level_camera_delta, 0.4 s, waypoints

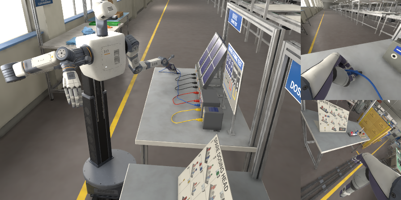R -351 538 1066, 0 100 0, 40 0 -92, 96, tips 15 -12 123, 21 106 124, 4 106 125, -13 107 122, -28 104 102. L 255 845 2274, 61 79 -9, -16 0 -99, 2, tips 15 -34 124, 16 -58 125, 7 -44 68, -10 -40 61, -21 -40 55. Base. Camera 863, 0 45 89, 100 0 0

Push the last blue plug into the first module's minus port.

R500500500500500501500 L500460500500501500498t504469487i506530485m500500497r500500497l500499498 B500500500
